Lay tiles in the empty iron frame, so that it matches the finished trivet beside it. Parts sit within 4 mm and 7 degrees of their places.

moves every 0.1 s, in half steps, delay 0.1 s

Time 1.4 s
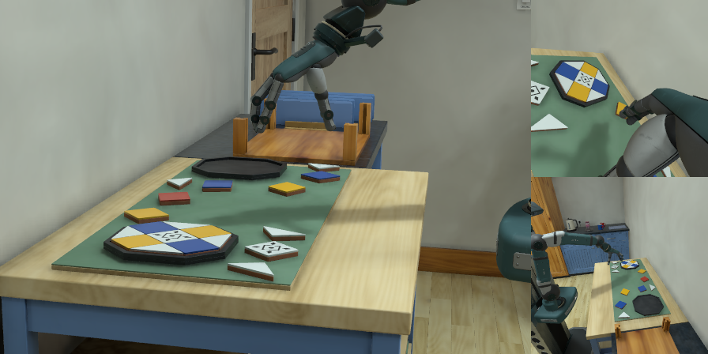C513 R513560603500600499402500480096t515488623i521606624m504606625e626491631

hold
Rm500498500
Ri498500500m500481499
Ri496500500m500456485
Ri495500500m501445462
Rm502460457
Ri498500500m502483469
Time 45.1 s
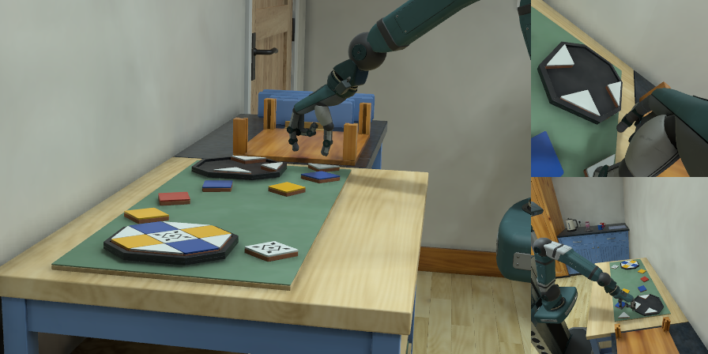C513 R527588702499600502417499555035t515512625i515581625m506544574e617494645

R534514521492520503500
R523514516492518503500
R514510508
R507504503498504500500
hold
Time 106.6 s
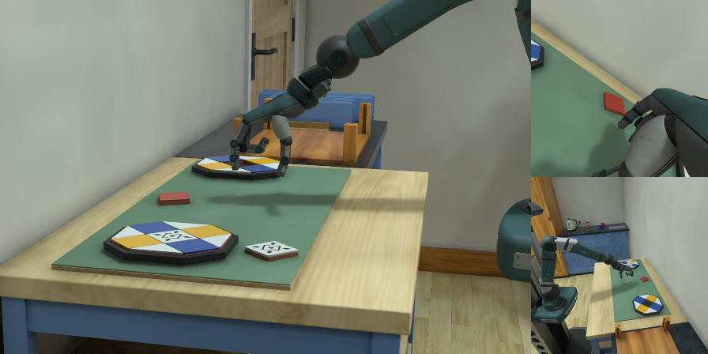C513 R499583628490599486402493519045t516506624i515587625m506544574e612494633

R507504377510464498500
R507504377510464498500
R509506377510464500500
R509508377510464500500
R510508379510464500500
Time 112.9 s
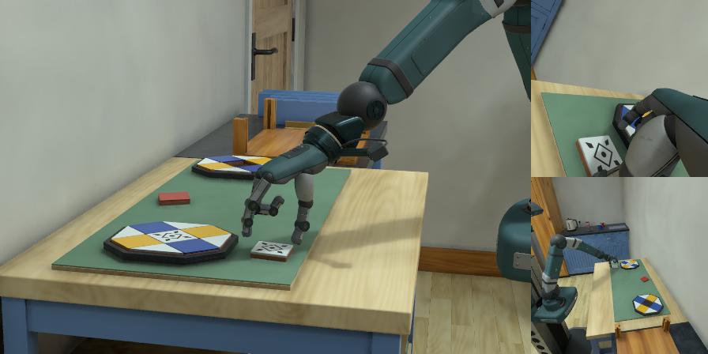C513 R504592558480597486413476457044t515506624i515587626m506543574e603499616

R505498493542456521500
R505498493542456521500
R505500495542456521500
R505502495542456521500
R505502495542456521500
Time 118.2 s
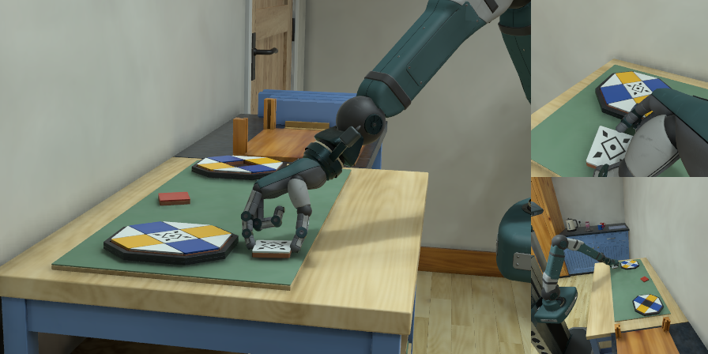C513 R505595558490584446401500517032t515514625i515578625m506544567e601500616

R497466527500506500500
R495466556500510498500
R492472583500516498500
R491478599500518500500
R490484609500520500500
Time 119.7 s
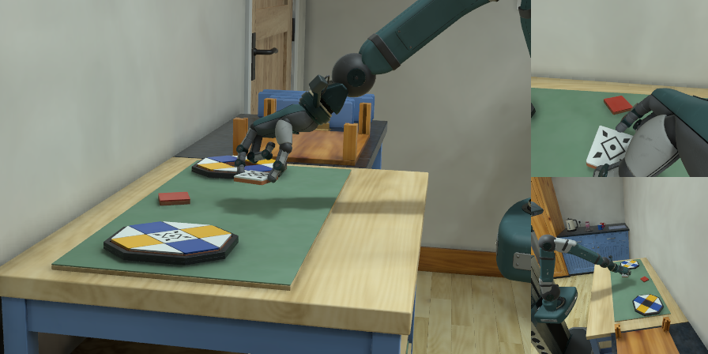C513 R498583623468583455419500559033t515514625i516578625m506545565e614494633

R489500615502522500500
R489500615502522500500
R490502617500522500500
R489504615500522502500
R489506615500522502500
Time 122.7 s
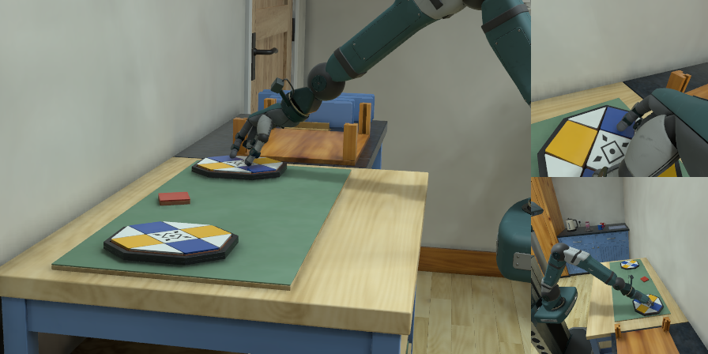C513 R490592697449583475456500590040t515509625i515583625m506545565e598502652

Ri500501500m500500506
Rm500500504
Rm500499503
hold
Rm500500501
R500498500
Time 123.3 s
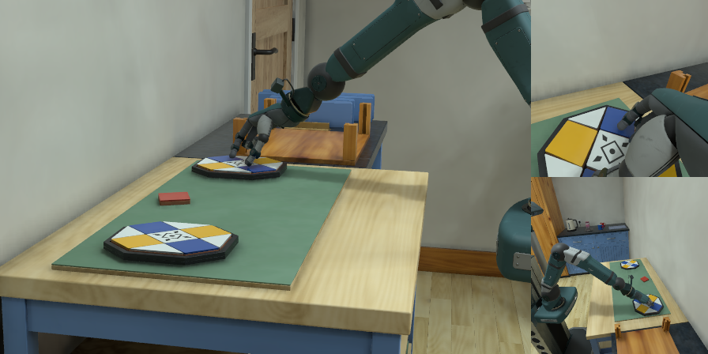C513 R490592697449583475456500590041t515508625i515585625m506543574e598502652

R500488500
R502476500t500494500i500507500
R511464494505494495500t500484499i500515500
R523458490510486488500t500483499i500515500
R530452485513482482500t500488499i500510499
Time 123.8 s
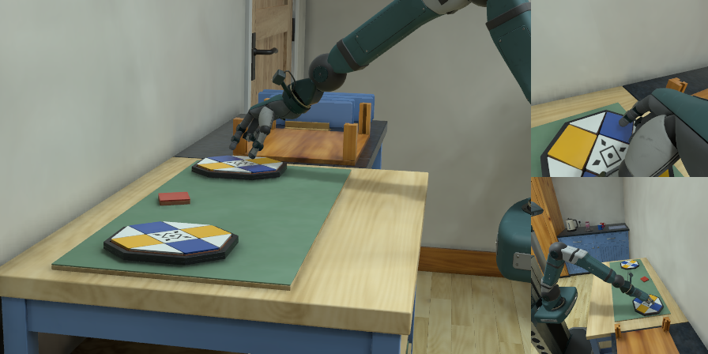C513 R492587696452584476453499588057t515498625i515596626m506544574e600501651

R533448482515478479500i500505499
R533446482515478479500
R533446482515478481500
R533448482513478482500
R533450480513476482500
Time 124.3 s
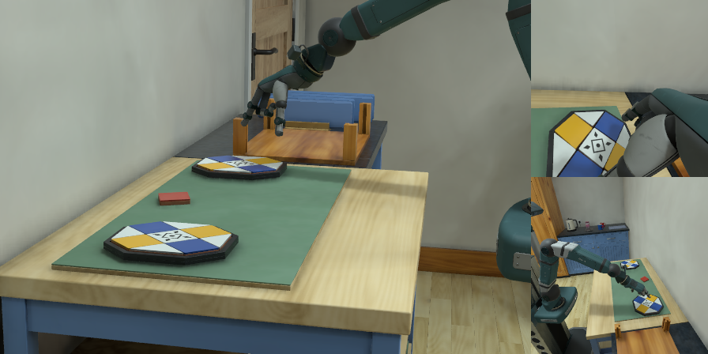C513 R501574692471594480437497578069t515490624i515604624m506544574e610496646

R531450480511478482500
R526456483509480484500
R517474491506488489500
hold
hold
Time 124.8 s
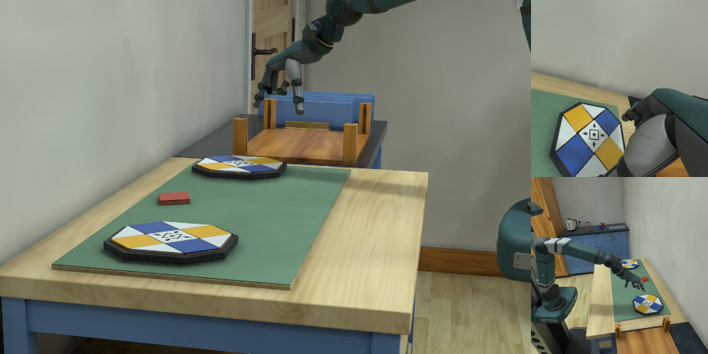C513 R508565689486598485425500567069t515490624i515604624m506544574e617493643

R498500500500500500500
hold
hold
hold
hold
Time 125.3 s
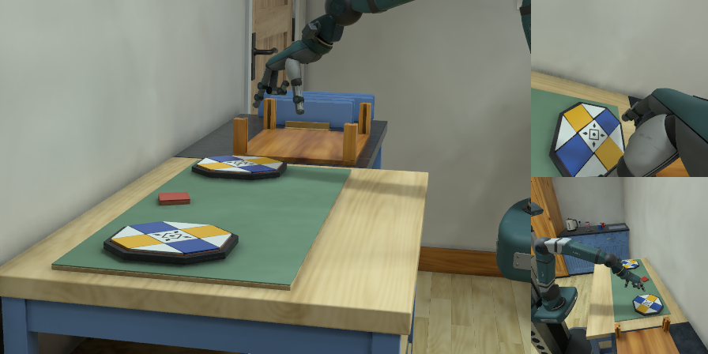C513 R508564689486598485425500567069t515490624i515604624m506544574e617493643

hold
hold
hold
hold
hold
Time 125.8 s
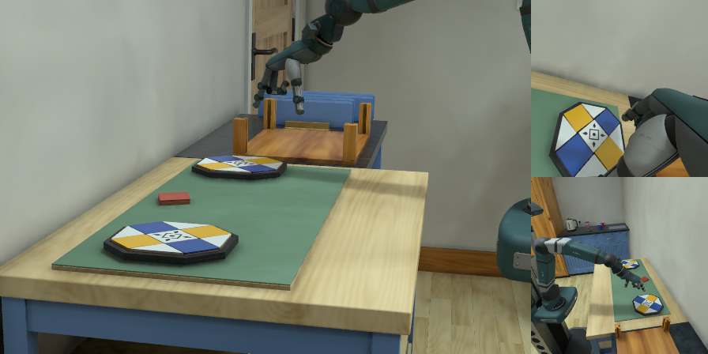C513 R508564689486598484425500567069t515490624i515604624m506544574e617493643

done
